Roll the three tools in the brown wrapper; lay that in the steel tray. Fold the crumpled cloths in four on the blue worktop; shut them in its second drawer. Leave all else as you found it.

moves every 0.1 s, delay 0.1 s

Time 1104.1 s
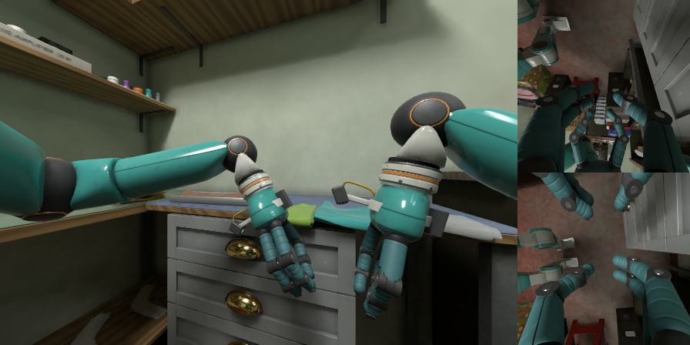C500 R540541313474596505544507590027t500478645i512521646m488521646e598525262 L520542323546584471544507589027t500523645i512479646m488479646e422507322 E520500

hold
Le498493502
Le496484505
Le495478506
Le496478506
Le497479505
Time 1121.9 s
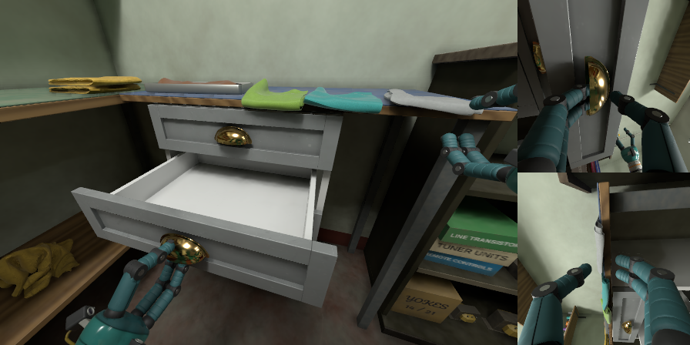C529 R575513317512493599501600506034t500474645i512525646m488525646e541542193 L464564302536469588488405471015t500518644i512486646m488484647e395529231 E517529

L497503490
L498503491
L499503493
hold
hold
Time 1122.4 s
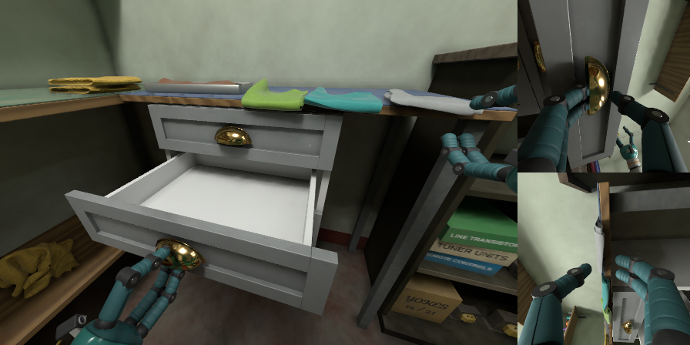C529 R575513317512493599501600506034t500474645i512525646m488525646e541542193 L463564300536469588488405471015t500518644i512487646m488484647e394528230 E517529

hold
L499503495
L498503492
L497503490
L497503490
hold
L499503496
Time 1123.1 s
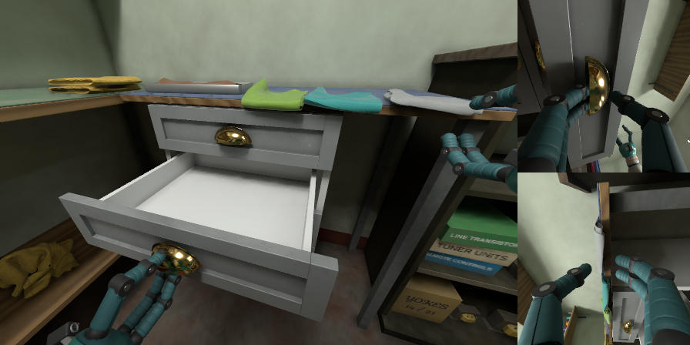C529 R575513317512493599501600506034t500474645i512525646m488525646e541542193 L462564297536469588488405471015t500518644i512487646m488484647e393527228 E517529

hold
hold
L499503495
L498503492
L497503490
L497503490
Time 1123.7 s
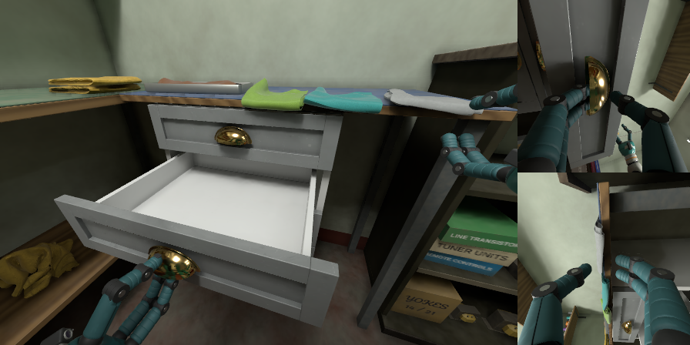C529 R575513317512493599501600506034t500474645i512525646m488525646e541542193 L462564295536469588488405471015t500518644i512487646m488484647e393527228 E517529

hold
hold
hold
L499503495
L498503492
L498503490
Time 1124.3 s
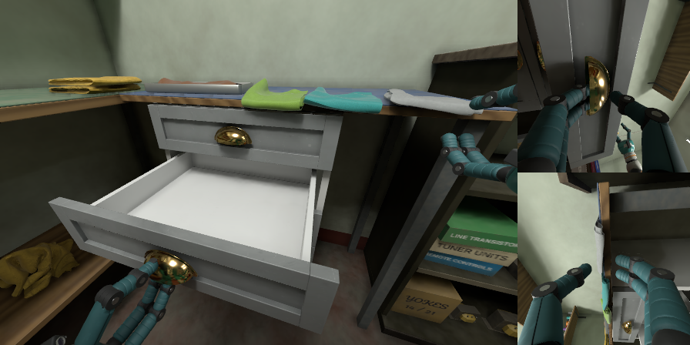C529 R575513317512493599501600506034t500474645i512525646m488525646e541542193 L461564294536469588488405471015t500518644i512486646m488484647e393526227 E517529

L498503491
hold
hold
hold
L500502498t500489496i500507497m500509497
L500502499t500499500i500501500m500501500
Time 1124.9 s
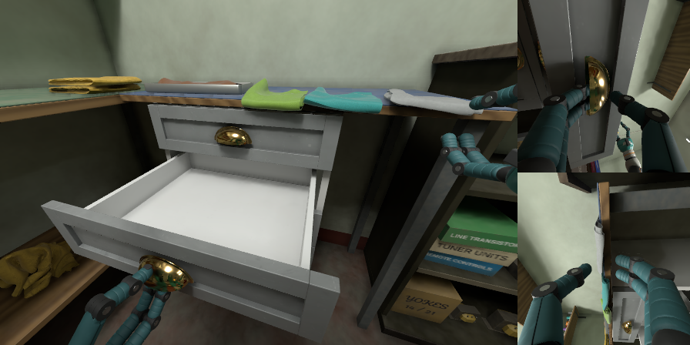C529 R575513317512493599501600506034t500474645i512525646m488525646e541542193 L460564291536469588488405471016t500518645i512486646m488484647e392526226 E517529

L500500499t500501500i500499500m500499500
L501499499t500502500i500498500m500498500
Lt500503499i500497499m500497499
L500501498t500508500i500490499m500492499
L498503496i500489499m500492499
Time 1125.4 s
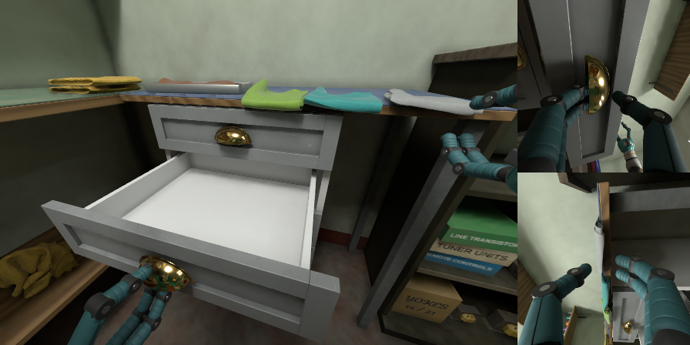C529 R575513317512493599501600506034t500474645i512525646m488525646e541542193 L461564291536471589489404473027t500523645i512481646m488479647e392525225 E517529

L498506495t500504501i500491501
L498509493i500497501m500498500
L497510491
L496508487
L495505485i500501500m500501500
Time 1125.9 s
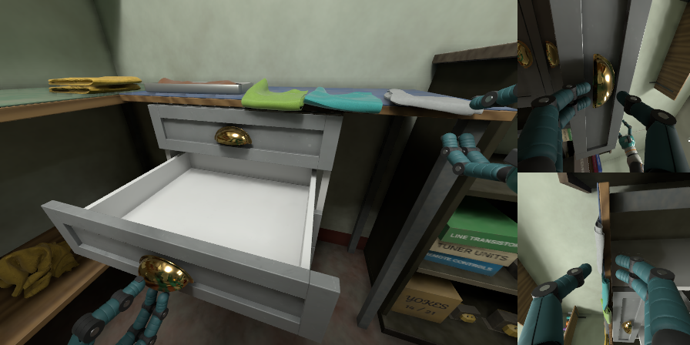C529 R575513317512493599501600506034t500474645i512525646m488525646e541542193 L459568286536471589489404474037t500527645i512473647m488473646e393526224 E517529

L497502490
hold
L500500500
hold
L500499500
L500495498
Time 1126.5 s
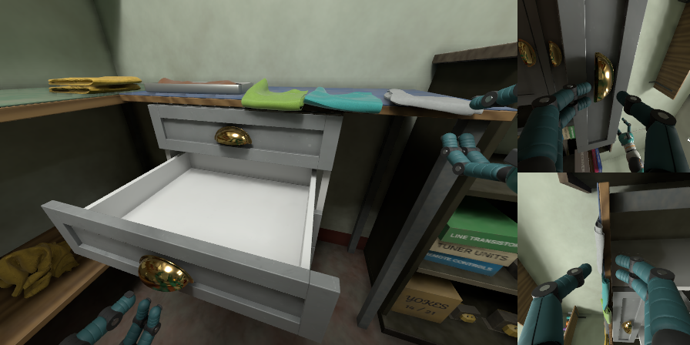C529 R575513317512493599501600506034t500474645i512525646m488525646e541542193 L458568284536471589489404474036t500527645i512474647m488474646e393526222 E517529

L500490495
L501484492499500501500
L502479490
L502476491499499500500
L503475493
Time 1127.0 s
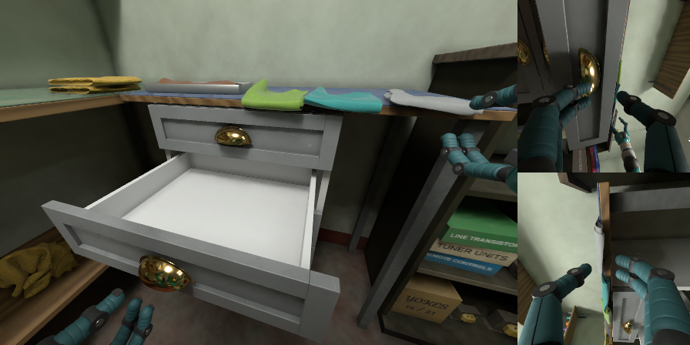C529 R575513317512493599501600506034t500474645i512525646m488525646e541542193 L459561280536473589490404475036t500527645i512474647m488474646e390522219 E517529

L504475496500500501500
L504475499
L505475502500500500500
L507476505
L508476508500500500500
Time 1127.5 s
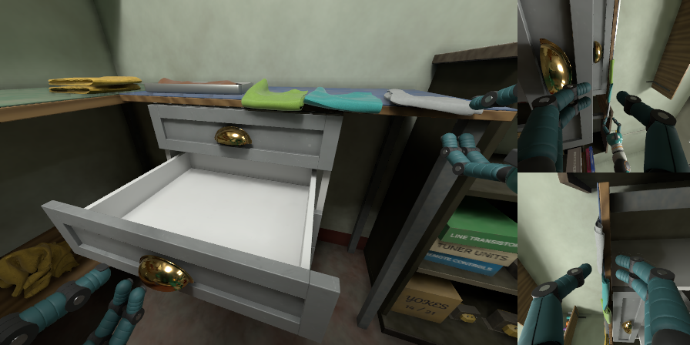C529 R575513317512493599501600506034t500474645i512525646m488525646e541542193 L462546280535474590491403476036t500527645i512474647m488474646e384514215 E517529

L508477509
L508478511
L509479513
L510481515
L511482516
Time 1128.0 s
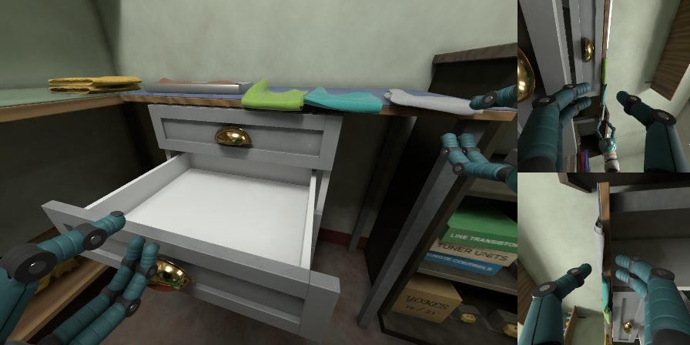C529 R575513317512493599501600506034t500474645i512525646m488525646e541542193 L466535286535474590491403476036t500527645i512474647m488474646e383513215 E517529

L512484517
L512485518
L512487519
L512488520
L513489520
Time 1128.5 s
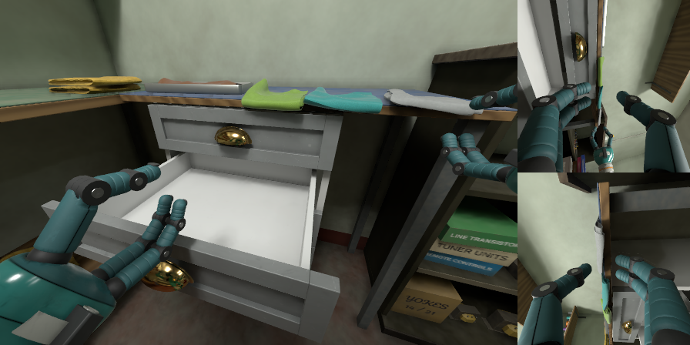C529 R575513317512493599501600506034t500474645i512525646m488525646e541542193 L473526297535474590491403476036t500527645i512474647m488474646e387518217 E517529

L514491521
L514493522
L514494522499499501500
L514495521
L515496521498500500500
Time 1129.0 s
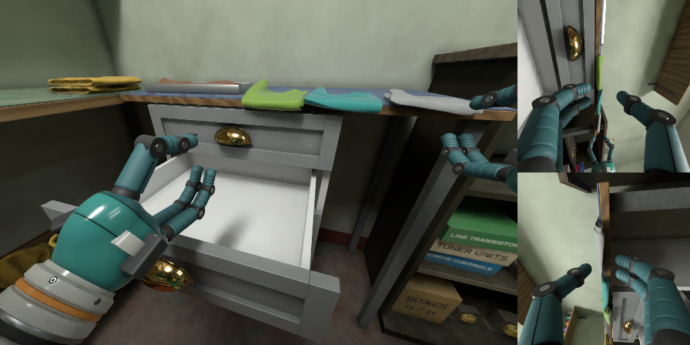C529 R575513317512493599501600506034t500474645i512525646m488525646e541542193 L480523307535475590492403476036t500527645i512474647m488474646e394525219 E517529

L515497522498500500500
L515497522498499501500
L515497522497499501500
L514496522497499501500
L514496522497499501500
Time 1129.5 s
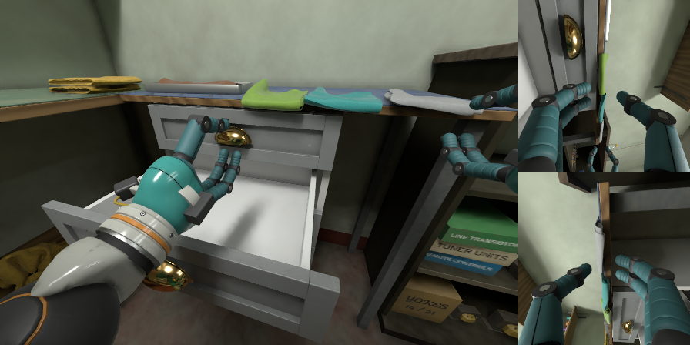C529 R575513317512493599501600506034t500474645i512525646m488525646e541542193 L489521321534479592493402480036t500527645i512474647m488474646e410535222 E517529

L514495522496500501500e527513507
L514493522496500502500e525512511
L514492521495500502500e521511517
L514491521495499502500e515509526
L513491521495499502500
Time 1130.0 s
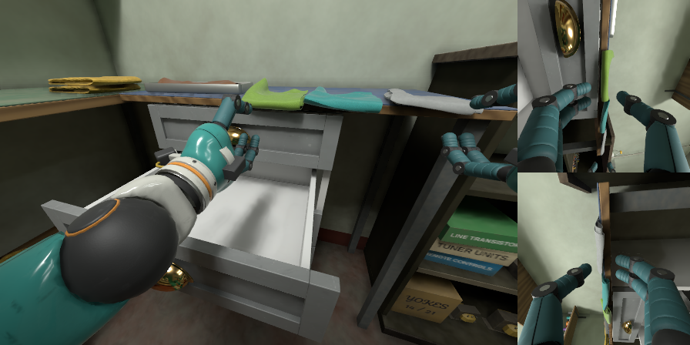C529 R575513317512493599501600506034t500474645i512525646m488525646e541542193 L496517331534486593495401487036t500527646i512474647m488474646e420540227 E517529

L513490521494500502500
L512489520494500502500
L510490515495500502500
L506494510496500501500
L503497505
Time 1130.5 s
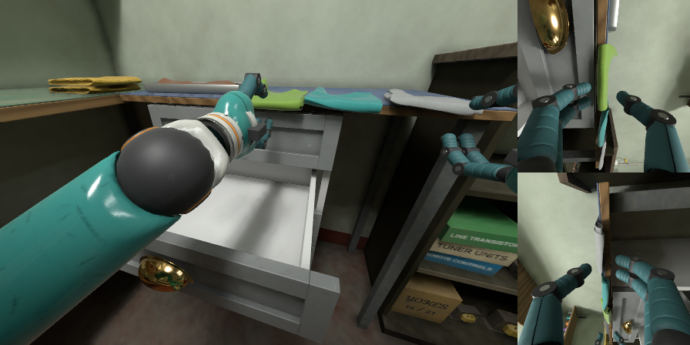C529 R575517317511493599501600506034t500474645i512525646m488525646e542545193 L502516341533496594499400497036t500527646i512474647m488474646e426547246 E517529

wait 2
L500500500
hold
L501500502
L501500505
L502500508500499501500
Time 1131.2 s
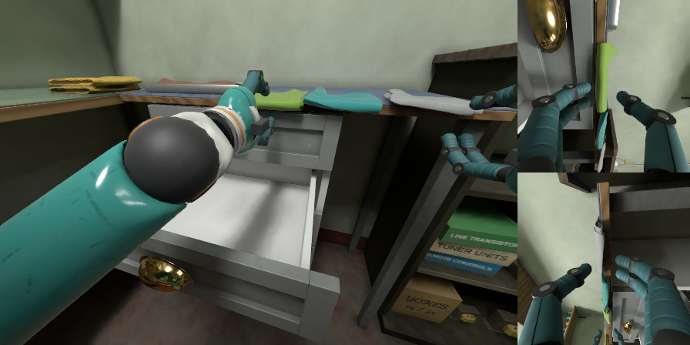C529 R575517317511493599501600506034t500474645i512525646m488525646e542545193 L502516342533497594498400497036t500527646i512474647m488474646e426547248 E517529

L503500511500498501500
L503498511500498500500
L503497511
L503497511500499500500
L502496510
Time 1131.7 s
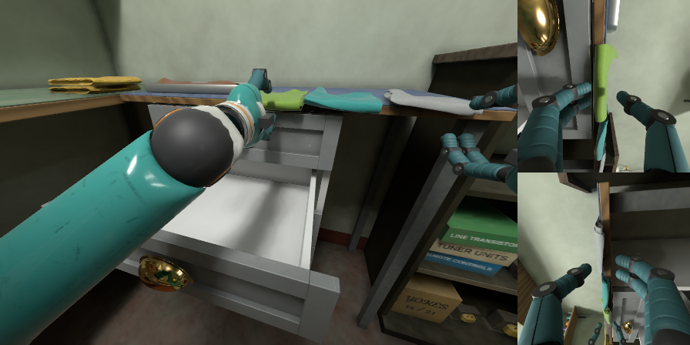C529 R575517317511493599501600506034t500474645i512525646m488525646e542545193 L504515348531497595499400497036t500527646i512474647m488474646e430547254 E517529

L503496510
L503496510
L502495509
L502493508
L502494506
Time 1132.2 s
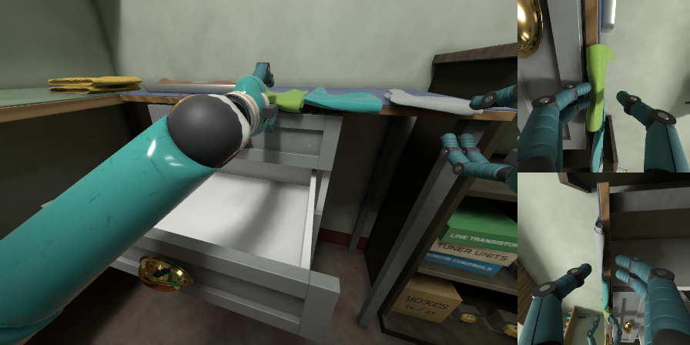C529 R575517317511493599501600506034t500474645i512525646m488525646e542545193 L505513353530497595499400497036t500527646i512474647m488474646e431547258 E517529

L502495504
L500498502
hold
L500500501
hold
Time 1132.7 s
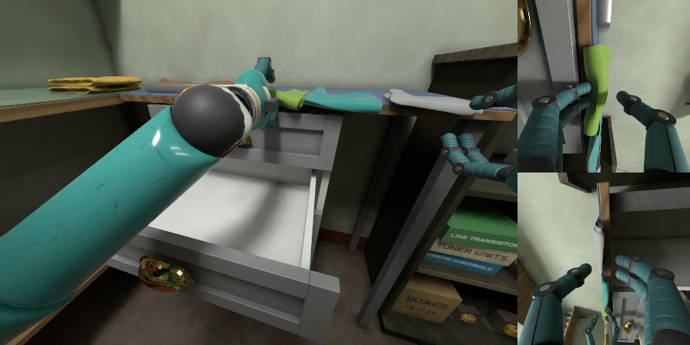C529 R575517317511493599501600506034t500474645i512525646m488525646e542545193 L505511354530497595499400497036t500527646i512474647m488474646e432546261 E517529

hold
hold
Lt500496500i500504500m500503500
Lt500495500i500505500m500504500
Lt500495500i500505500m500504500
Lt500495500i500505500m500504500
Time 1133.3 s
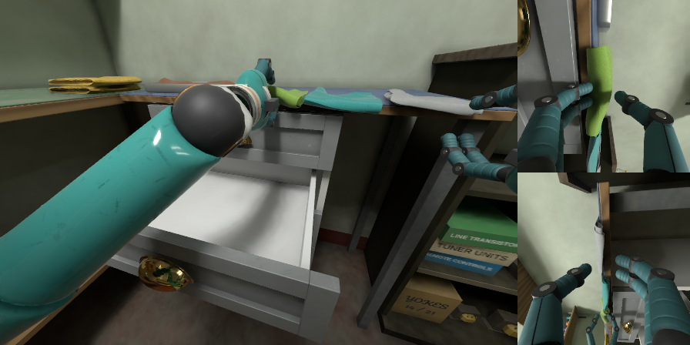C529 R575517317511493599501600506034t500474645i512525646m488525646e542545193 L505511355530497595499400497028t500523645i512477647m488477646e432546262 E517529

Lt500495500i500505500m500504500
Lt500495500i500505500m500504500
Lt500495500i500506500m500504500
Lt500495500i500506500m500504500
Lt500495500i500506500m500504501
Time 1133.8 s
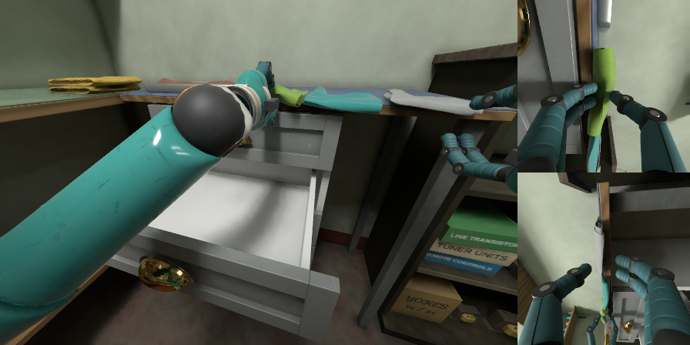C529 R575517317511493599501600506034t500474645i512525646m488525646e542545193 L505511354530497595499400497015t500515645i512484647m488483646e432546261 E517529

Lt500495500i500506499m500504500
Lt500495500i500506499m500505500
Lt500495500i500506500m500506500
Lt500495500i500505500m500505500
Lt500495500i500505500m500505500
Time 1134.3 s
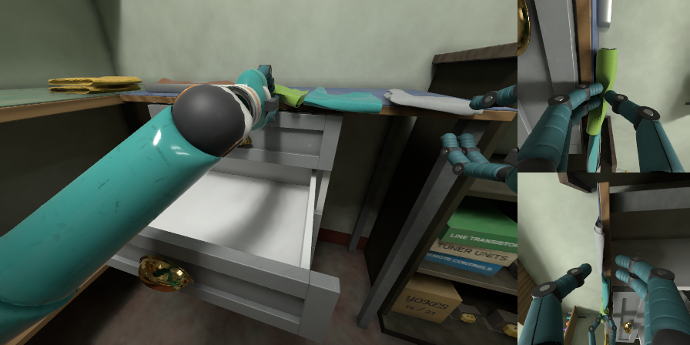C529 R575517317511493599501600506034t500474645i512525646m488525646e542545193 L505511355530497595499400497001t500508646i512492647m488489647e432546262 E517529

Lt500494500i500506500m500506500
Lt500494499i500507499
Lt500496499i500507499m500507499
Lt500497498i500507498m500508499
Lt500493497i500506497m500505498
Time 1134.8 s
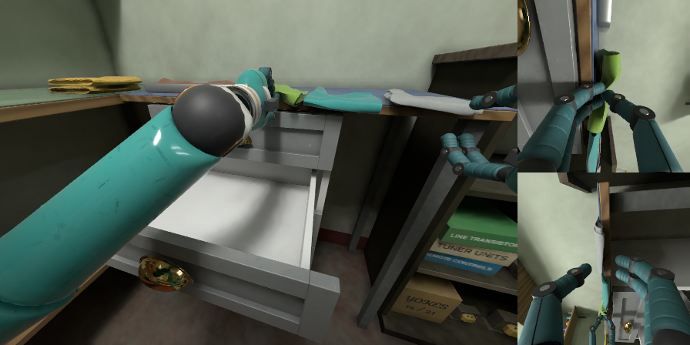C529 R575517317511493599501600506034t500474645i512525646m488525646e542545193 L505511355530497595499400497000t500508647i512494649m488494648e432546262 E517529

Lt500487494i500510495m500508496
Lt500482492i500513494m500511494
Lt500482491i500514493m500512494
hold
L500501500
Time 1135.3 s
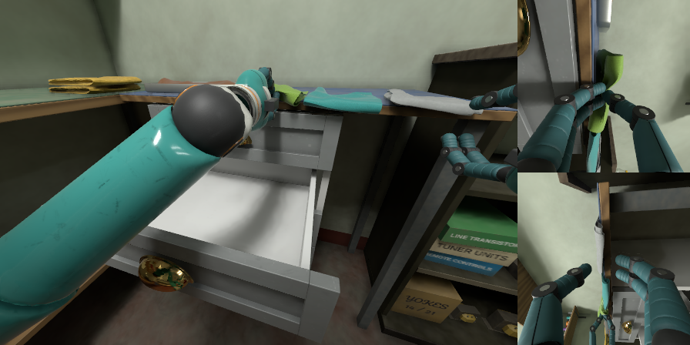C529 R575517317511493599501600506034t500474645i512525646m488525646e542545193 L505511355530497595499400497000t500506647i512495648m488494647e432546262 E517529

L500502500
L500503499
hold
L500502500
hold
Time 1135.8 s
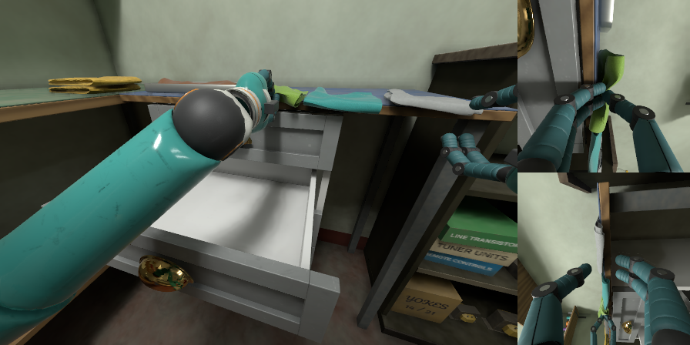C529 R575517317511493599501600506034t500474645i512525646m488525646e542545193 L505512354530497595499400497000t500506647i512495648m488494647e432546261 E517529

L500501500
L500501500
hold
hold
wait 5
L499500498
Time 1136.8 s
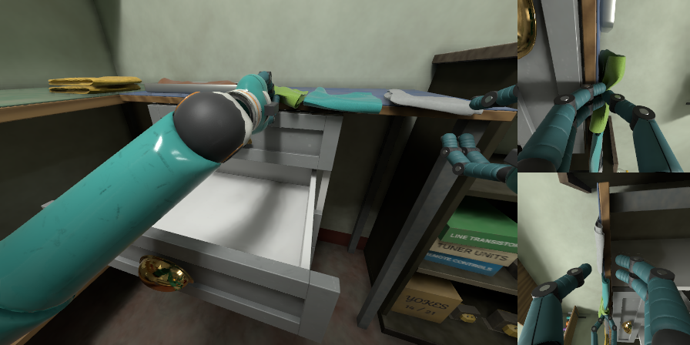C529 R575517317511493599501600506034t500474645i512525646m488525646e542545193 L505513354530497595499400497000t500506647i512495648m488494647e432546261 E517529

L499501496
L498501494
L498501493
L498501492
L498501492
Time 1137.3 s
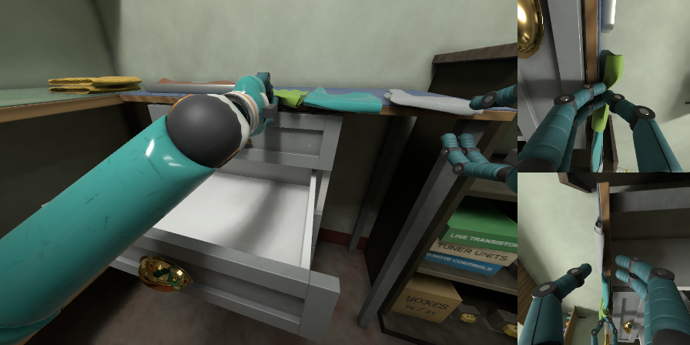C529 R575517317511493599501600506034t500474645i512525646m488525646e542545193 L504513351530497595499400497000t500506647i512495648m488494647e431547258 E517529

L498502493
L498501494
hold
hold
L500501500
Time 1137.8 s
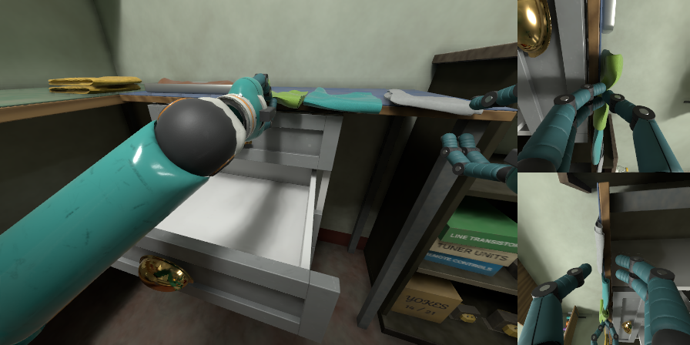C529 R575517317511493599501600506034t500474645i512525646m488525646e542545193 L504514349530497595499400497000t500506647i512495648m488494647e430547255 E517529

hold
hold
L500500498
L499501496
L498502495
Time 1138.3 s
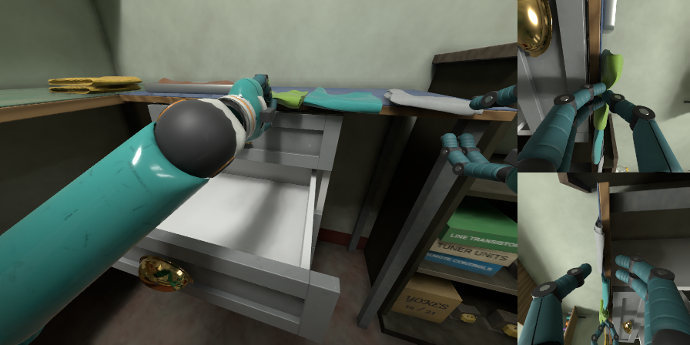C529 R575517317511493599501600506034t500474645i512525646m488525646e542545193 L504514348530497595499400497000t500506647i512495648m488494647e430547255 E517529

L498501495
L499500497
hold
L500501500
hold
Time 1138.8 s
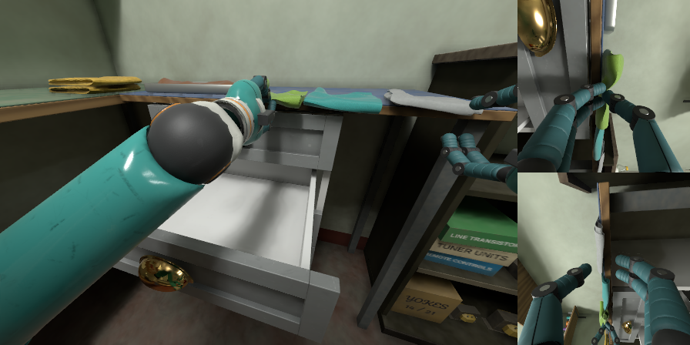C529 R575517317511493599501600506034t500474645i512525646m488525646e542545193 L503514347530497595499400497000t500506647i512495648m488494647e429547253 E517529

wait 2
Lt500487493i500510495m500509495
Lt500501497i500498498m500497498
Lt500517499i500483499m500484499
Lt500522500i500479500m500480500
Lt500520500i500481500m500482500
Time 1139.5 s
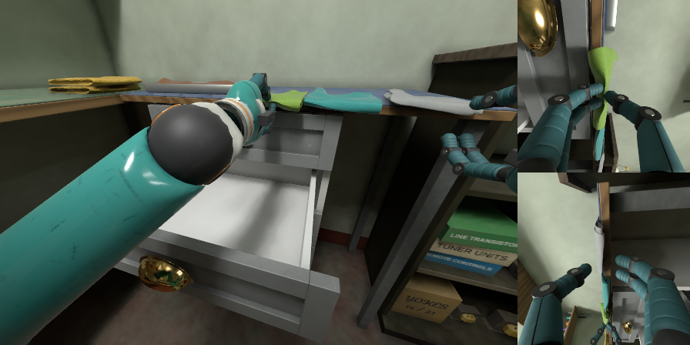C529 R575517317511493599501600506034t500474645i512525646m488525646e542545193 L503515347530497595499400497011t500515645i512487647m488486646e429547253 E517529

Lt500509500i500490500m500491500
hold
Li500499500
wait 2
L500502500
L500503499
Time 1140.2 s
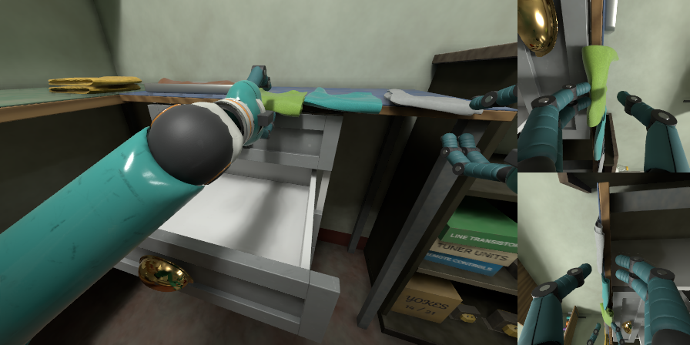C529 R575517317511493599501600506034t500474645i512525646m488525646e542545193 L503515347530497595499400497038t500528646i512473647m488474646e429547253 E517529

L500504499
L500505499
L500506500
L500506501
L500505501
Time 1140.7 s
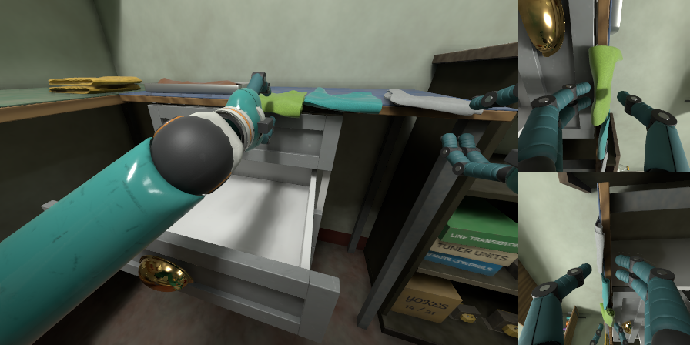C529 R575517317511493599501600506034t500474645i512525646m488525646e542545193 L503518346530497595499400497038t500528646i512473647m488474646e429547251 E517529

L501504502e503501496
L501503502e504501498
L501502502
L500501502
hold
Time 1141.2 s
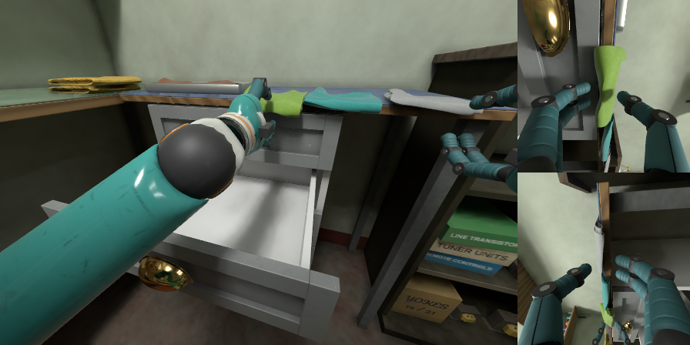C529 R575513317512493599501600506034t500474645i512525646m488525646e541542193 L504515348531497595499400497038t500528646i512473647m488474646e429544251 E517529

hold
hold
L501500500501500500500t500502500i500498500m500497500
L501499501502500499500
L501499503503499498500
L502498504505499498500
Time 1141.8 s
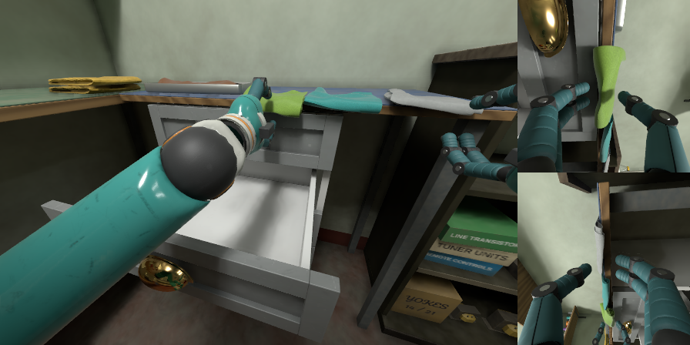C529 R575513317512493599501600506034t500474645i512525646m488525646e541542193 L504515349531495595498400495041t500530646i512471647m488471646e430544251 E517529

L502496504505499499500
L502495504505499499500
L502494505
L502495505
L501493505
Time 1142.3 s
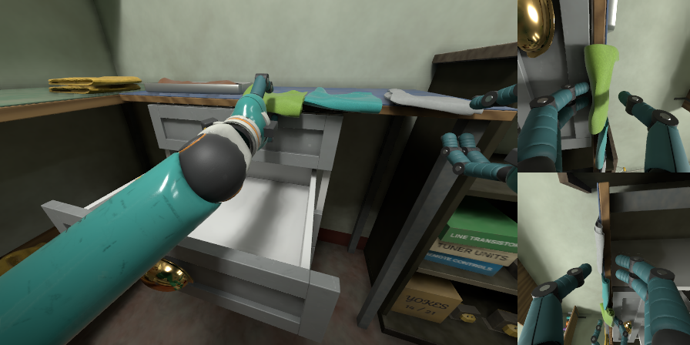C529 R575513317512493599501600506034t500474645i512525646m488525646e541542193 L505512351529487595496401488042t500530646i512471647m488471646e433544250 E517529

L501491504
L501491503
L501493501
hold
L500499500
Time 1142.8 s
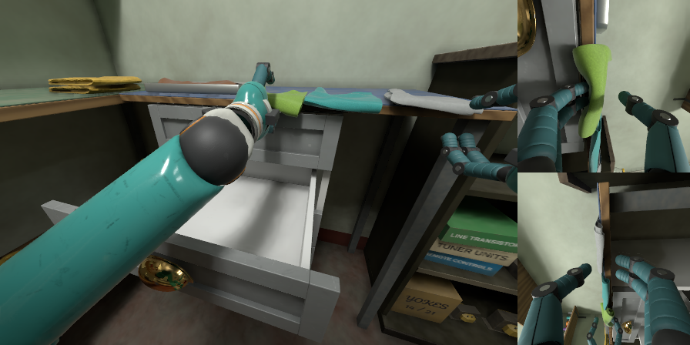C529 R575513317512493599501600506034t500474645i512525646m488525646e541542193 L505508352529487595496401488042t500530646i512471647m488471646e434544255 E517529

hold
hold
Lt500495500i500505500m500504500
L500502500
L500503501t500495500i500505500m500504500
L500503501t500495500i500505500m500504500
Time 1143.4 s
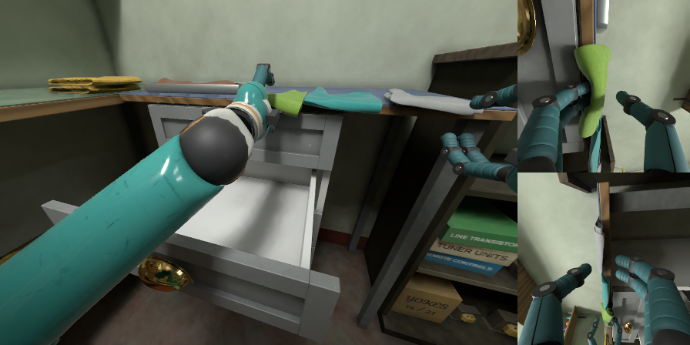C529 R575513317512493599501600506034t500474645i512525646m488525646e541542193 L505509353529487595496401488033t500525645i512475647m488474646e434544255 E517529

L500502501t500495500i500505500m500504500
L500502501t500495500i500505500m500504500
L501502501t500495500i500505500m500504500
L501503501t500495500i500505500m500504500
Lt500495500i500505500m500504500
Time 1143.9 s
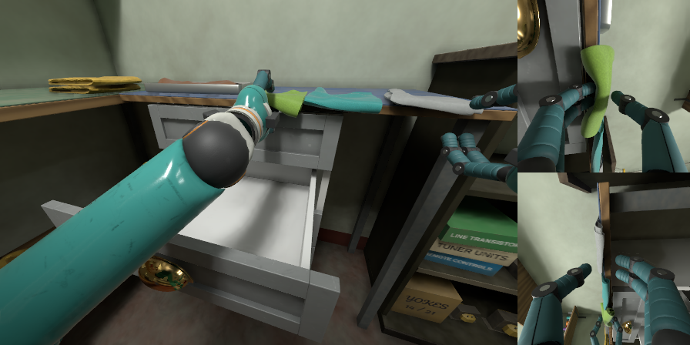C529 R575513317512493599501600506034t500474645i512525646m488525646e541542193 L506510353529487595496401488021t500518645i512482647m488479646e434544254 E517529

L500501501t500495500i500505500m500504500
L500501501t500495500i500506500m500504500
Lt500495500i500506500m500504500
L500501500501500500500t500495500i500506500m500504500
Lt500494499i500507499m500505500
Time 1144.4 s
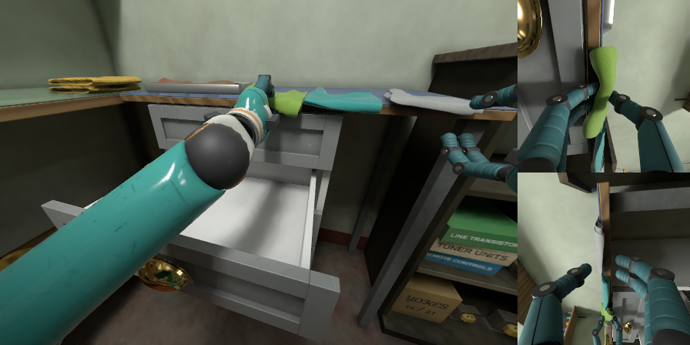C529 R575513317512493599501600506034t500474645i512525646m488525646e541542193 L506511354529487595496401487009t500512646i512488648m488485647e434544254 E517529

Lt500493499i500508499m500505500
Lt500498499i500508499m500505500
Li500506498m500506499
Lt500499499i500503498m500507499
Lm500506499
